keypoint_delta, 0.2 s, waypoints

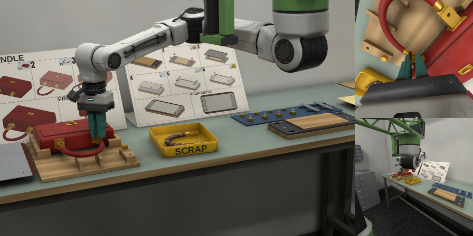R -249 506 1585, 0 100 0, -92 0 40, 14. Base. Camera 563, -1 28 96, 100 4 0

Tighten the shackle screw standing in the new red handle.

R500500500511500489488501511 B500500500
